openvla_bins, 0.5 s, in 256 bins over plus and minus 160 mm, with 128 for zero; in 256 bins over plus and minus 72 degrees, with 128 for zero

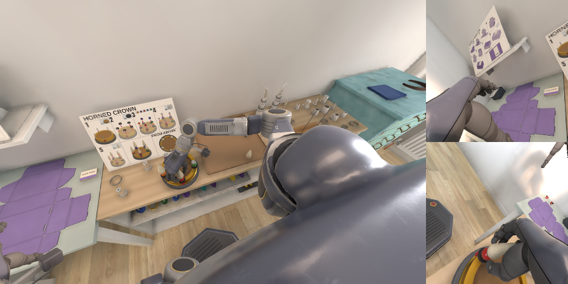R -146 147 633, 0 62 79, -67 59 -46, 31, tips 15 24 124, 24 69 125, 6 70 125, -10 40 66, -21 39 59. L -484 251 353, -46 25 85, 66 73 14, 96, tips 15 12 123, 21 -106 124, 4 -106 125, -13 -107 122, -28 -104 102. Base. Head -37 52. Camera 696, 0 -62 -78

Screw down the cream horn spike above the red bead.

128 128 127 128 72 57 61 128 132 128 128 125 128 128 125 128 128 128 128 128 128 128 128 128 128 128 128 128 255 128 128 128 128 128 128 128 128 128 128 128 128 128 128 128 128 128 128 128 128
